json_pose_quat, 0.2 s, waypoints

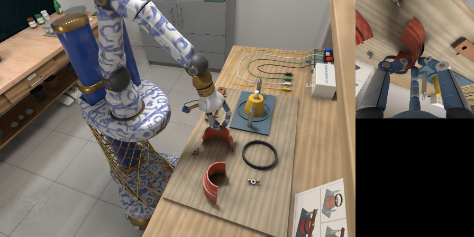R 474 129 945, 30 9 -95, -34 94 -2, 15, tips 0 -16 147, 14 8 147, -13 7 147. Base. Camera 814 -357 1572, -54 46 -70, 73 68 -12
{"arm": {"position": [0.474, 0.129, 0.945], "rotation": [0.156, -0.172, 0.973, 0.017], "gripper": 0.015, "thumb": [0.000, -0.016, 0.147], "index": [0.014, 0.008, 0.147], "middle": [-0.013, 0.007, 0.147]}, "base": [0.000, 0.000, 0.000]}

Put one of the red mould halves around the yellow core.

{"arm": {"position": [0.473, 0.129, 0.945], "gripper": 0.000, "thumb": [0.000, -0.009, 0.147], "index": [0.006, 0.003, 0.147], "middle": [-0.005, 0.003, 0.147]}}
